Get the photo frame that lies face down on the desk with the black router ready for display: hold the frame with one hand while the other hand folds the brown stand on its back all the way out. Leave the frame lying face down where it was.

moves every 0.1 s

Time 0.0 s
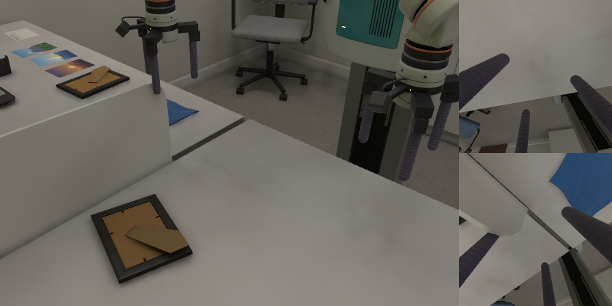C534 R459609484500600500427500568116e478529580 L567604399500600500426500568116e620496470

R501499501 L501499501
R501495499499501501500 L497500500501499501500
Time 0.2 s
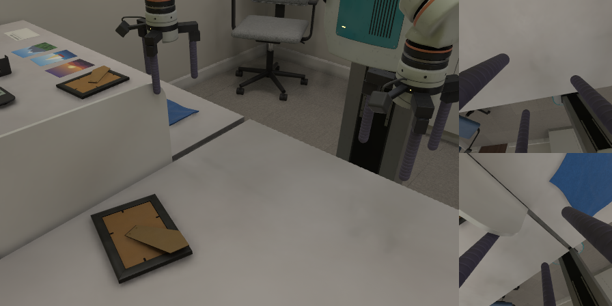C534 R459609484500600500427500568116e478529580 L567604399500600500426500568116e620496470

R500488496498502503483 L490502499502497503492
R499478489497501507500 L478505498504494506500
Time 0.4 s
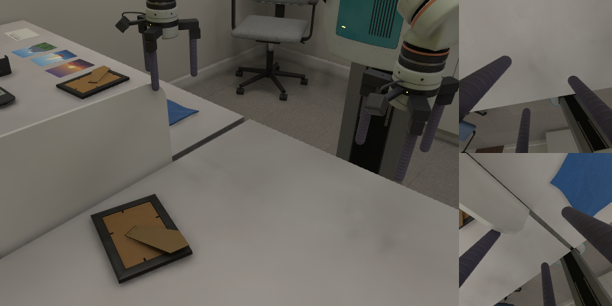C534 R458606482497600498428499569116e478528580 L563605398497600502424496565108e620497468

R498468480496500511460 L466508497506490510494
R498466471494499513460 L459510495508488512500
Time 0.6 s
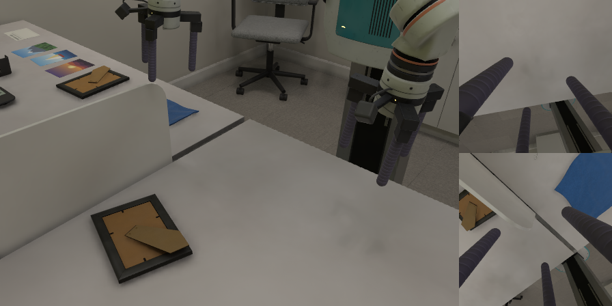C534 R458598477488599494428495569116e481524578 L555607397489599507420487558102e619500464

R500471465494497514460 L457511495508488513494
R500482462494495514500 L457511495508487513500
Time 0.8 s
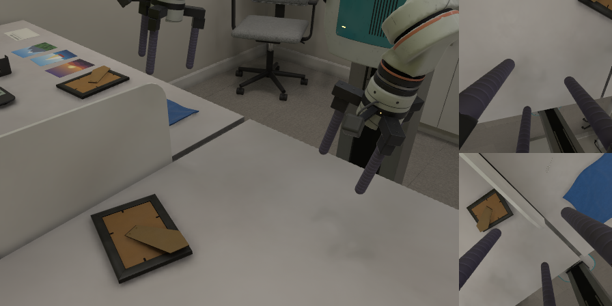C534 R458593469478597490427490567104e484521574 L545610396479597512416476549096e617505459

R500492460494495514460 L457510495508487513494
R500502460494494514460 L456510495508488513500
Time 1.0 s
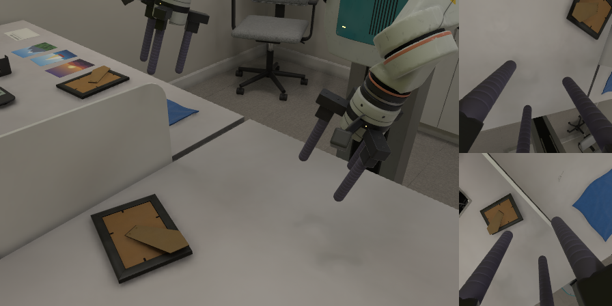C534 R457592460468594485425485565072e487520569 L535612395469594516415466539090e615510454

R500510461494494514472 L456510495508487513494
R499517463494494514500 L456510495508487513500
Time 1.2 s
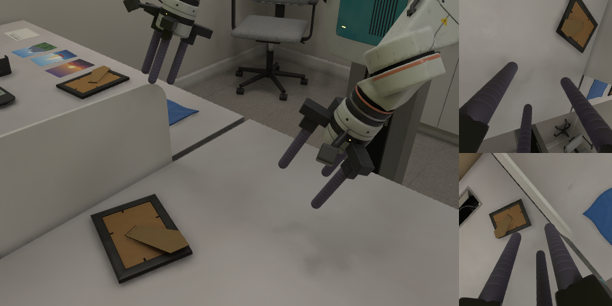C534 R457595451460589480424480562048e488521563 L526615394459590518415456529084e614516450

R499522466494494514500 L457510495507487514494
R498527470495495513500 L457510494507487514500
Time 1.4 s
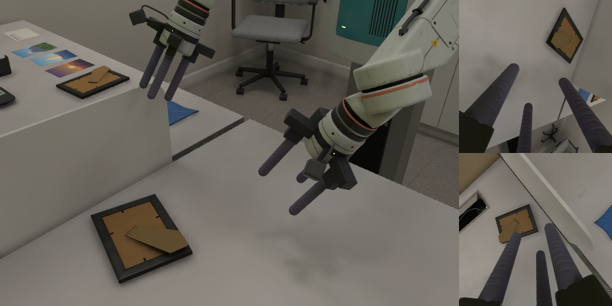C534 R457599445454585476424476560048e490523557 L519617393452586519417449521078e612521446

R498532473495496510500 L457510494508487513494
R497536476497496507500 L457512494508487513500
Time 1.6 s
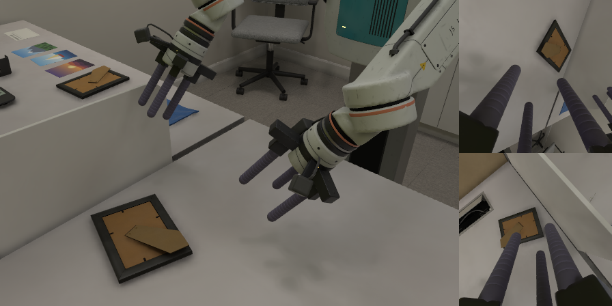C534 R456607437447580471424471558048e491527552 L507620391440578519421438506072e610528443

R497539480 L458513494507487514500
R497540483 L459513494507487514500
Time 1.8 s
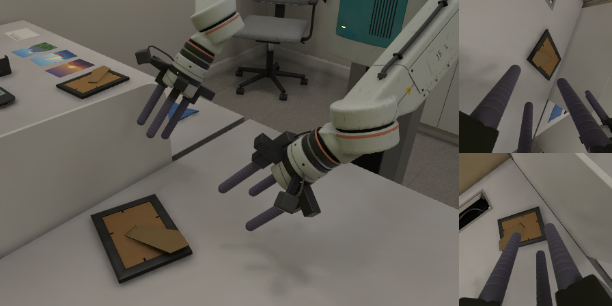C534 R456616433446579471424470557048e492532547 L497623389431571517428431495072e608534441

R497541485500499501500 L460514493508487513500
R496541487 L460516494508487513500
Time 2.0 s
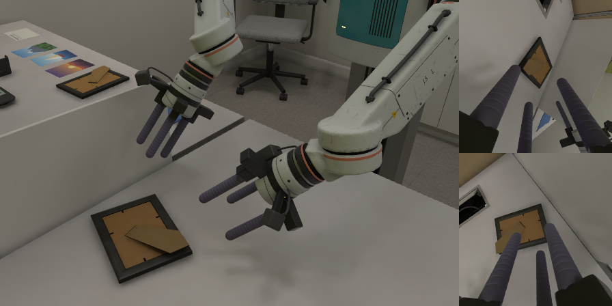C534 R455625429446579471424469557048e492538542 L489627387424563515435426484072e605542438

R496540490 L461518494508487513500
R496539493 L465520494507487513500
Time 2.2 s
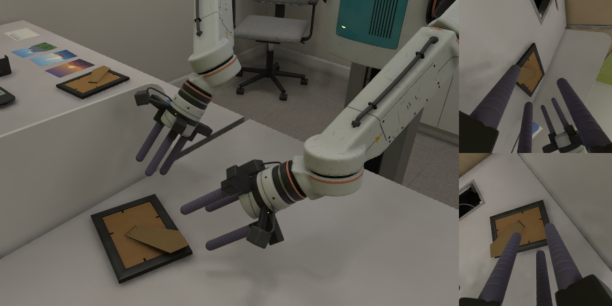C534 R454634426446579471424469557048e493544538 L480631386417555511444421474072e602551437

R496537495 L470521495507488513500
R497531497 L478521496506489511500
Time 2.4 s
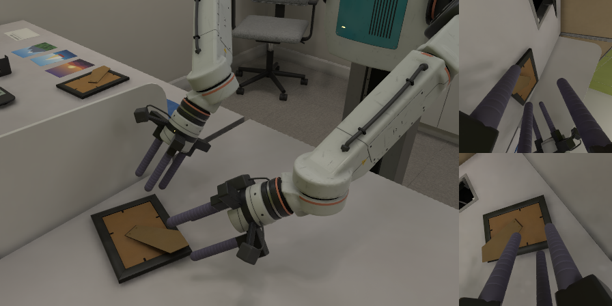C534 R453642425446579471424469557048e493550535 L474636385412547507453419465072e600561436

R499524499 L486519498504491508500
R500515501 L494513500503494506500
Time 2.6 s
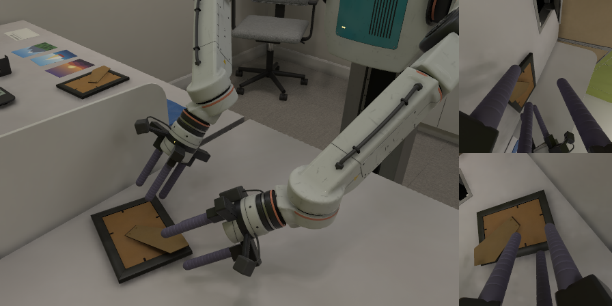C534 R453646425446579471424469557048e494554533 L472640384410544504458418461072e600567436

R500508501 L499507501502496504500
R500503501 L500503501
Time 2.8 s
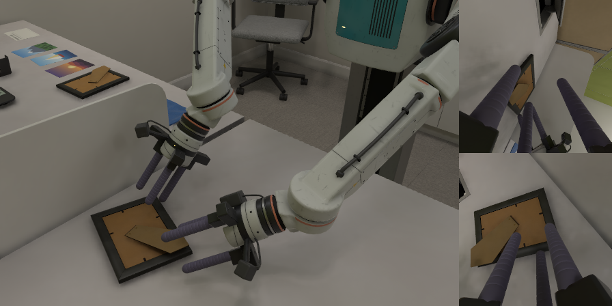C534 R453649425446579470424469557048e494555533 L471642384409541501462417458072e600570436

hold
hold
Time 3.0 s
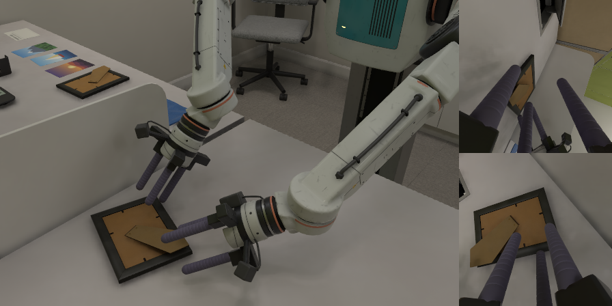C534 R453649425446579470424469557048e494556533 L471642384409541501462417458072e600571436

hold
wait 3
R501498503 L502497503
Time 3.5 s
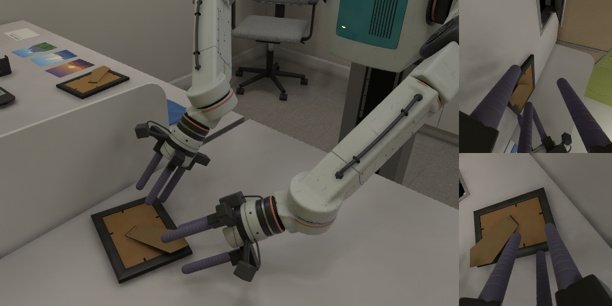C534 R453649425446579470424469557048e494556533 L471642384409541501463417458072e600571436

R501497503
hold
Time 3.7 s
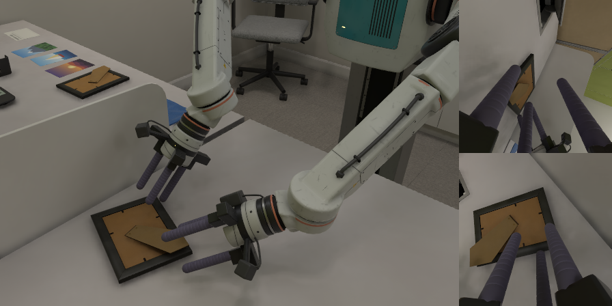C534 R453649425446579470424469557048e493555533 L471642384409541501463417458072e601570436

hold
hold
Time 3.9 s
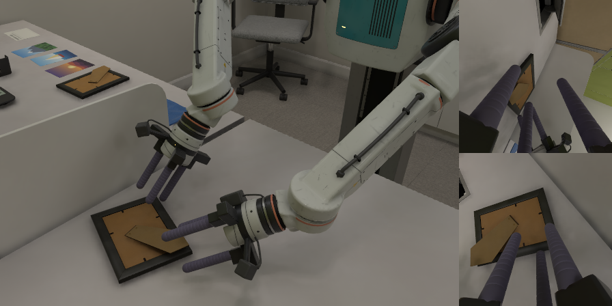C534 R453648425446579470424469557048e493555533 L471642384409541501463417458072e601570436

R500505501 L501503502
R499510501 L501507503
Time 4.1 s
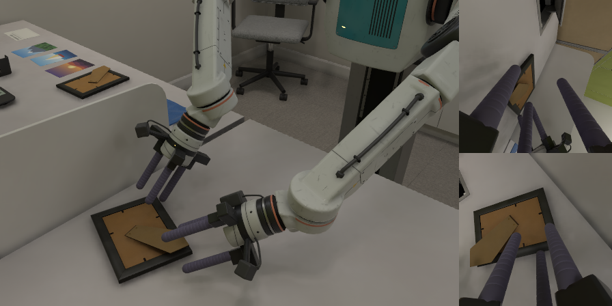C534 R453649425446579470424469557048e494556533 L471642384409541501462417458072e601571436

R499511501500499499500 L500509504
R500509501 L498508506
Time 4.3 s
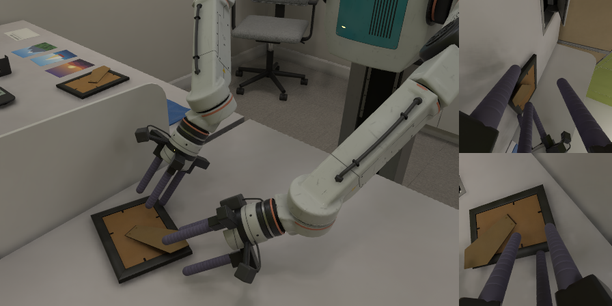C534 R452652425446579470423469556048e493558533 L471644384409541501462417458072e600572436

R500506502 L498505508
L498501508
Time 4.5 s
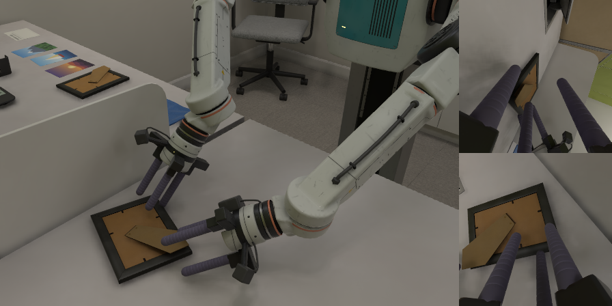C534 R452653425447579470423470556048e493558533 L470646386409541501463417458072e600573436

R501505502 L499500505
L499499503
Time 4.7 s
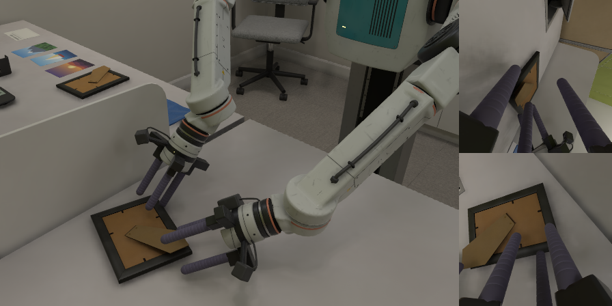C534 R452653425447579470423469556048e493558533 L470646387409541501463417458072e600573436

hold
L500499502
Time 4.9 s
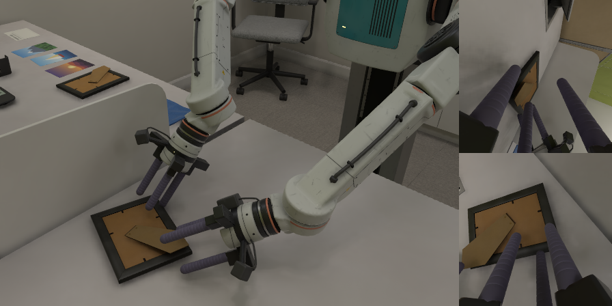C534 R452653425446579470423469556048e493558533 L470646387409541501463417458072e600573436

hold
hold
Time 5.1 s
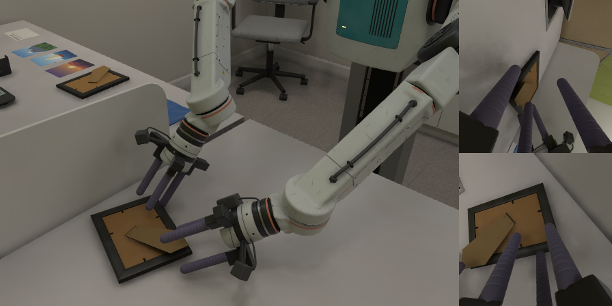C534 R452653425446579470423469556048e493558533 L470646387409541501463417458072e600573436

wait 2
L501499500
hold
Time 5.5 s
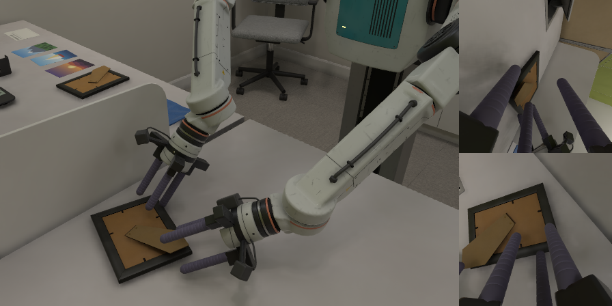C534 R452653425446579470423469556048e493558533 L470646387409541501463417458072e600573436

L500500501
hold
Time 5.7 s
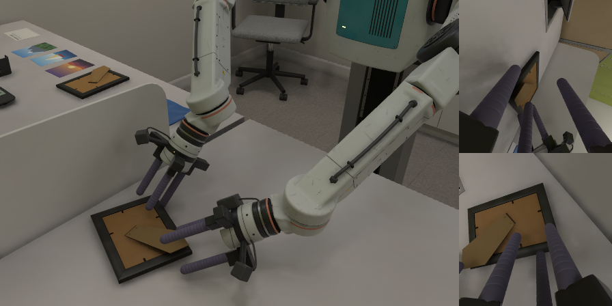C534 R452653425446579470423469556048e493558533 L470646387409541501463417458072e599573436

hold
hold
L500496503
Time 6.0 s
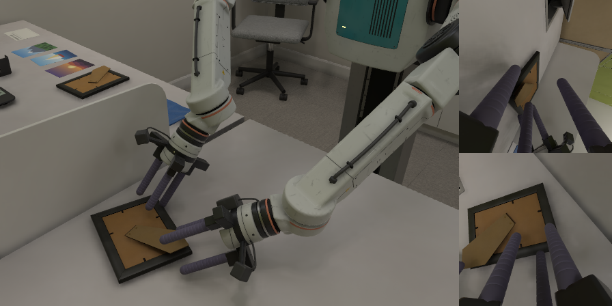C534 R452653425447579470423469556048e493558533 L470646387409541501463417458072e599573436

L500494503
L499492503
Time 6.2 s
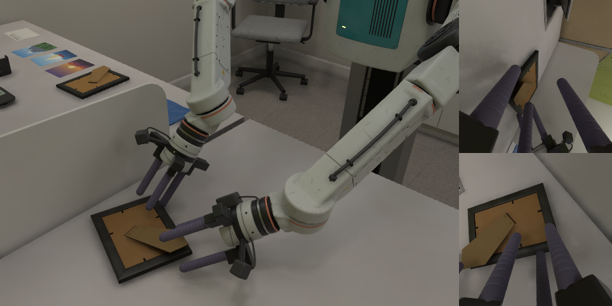C534 R452653425447579470423469556048e493558533 L469645388409541501463417458072e600572436

L499492504
L498489505
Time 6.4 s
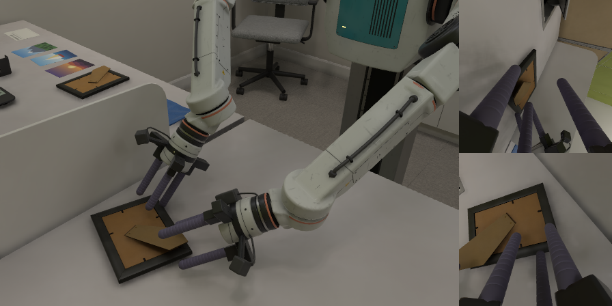C534 R452653425446579470423469556048e493558533 L469644388409541501463417458072e600571436

L497486506
L495483507
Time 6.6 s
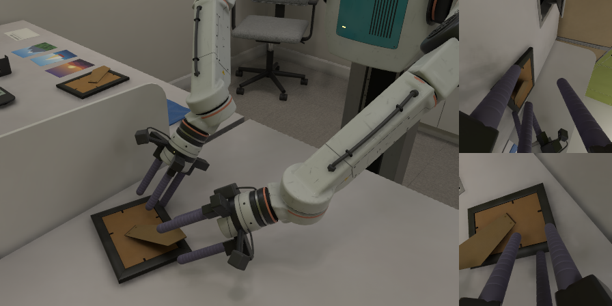C534 R452653425446579470423469556048e493558533 L468641389409541501463417458072e600568436

L495484507
L494483506
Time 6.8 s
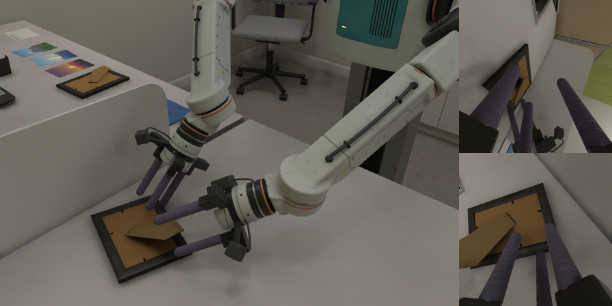C534 R452653425446579470423469556048e493558533 L467637390409541501463417458072e600566436

L494484507
L493485507
